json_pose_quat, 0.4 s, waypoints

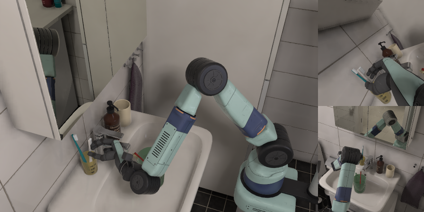R 603 227 135, 97 17 -18, 19 -97 13, 15, tips 16 31 125, 24 61 126, 7 60 126, -10 43 56, -22 41 51. Camera 110 918 1015, 26 -72 -64, -94 -34 0
{"arm": {"position": [0.603, 0.227, 0.135], "rotation": [0.012, -0.759, -0.118, -0.640], "gripper": 0.015, "thumb": [0.016, 0.031, 0.125], "index": [0.024, 0.061, 0.126], "middle": [0.007, 0.060, 0.126], "ring": [-0.010, 0.043, 0.056], "little": [-0.022, 0.041, 0.051]}}

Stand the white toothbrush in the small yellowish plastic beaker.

{"arm": {"position": [0.551, 0.218, 0.145], "rotation": [0.013, -0.760, -0.118, -0.639], "gripper": 0.050, "thumb": [0.015, 0.014, 0.125], "index": [0.024, 0.079, 0.126], "middle": [0.006, 0.079, 0.126], "ring": [-0.010, 0.041, 0.063], "little": [-0.021, 0.039, 0.058]}}
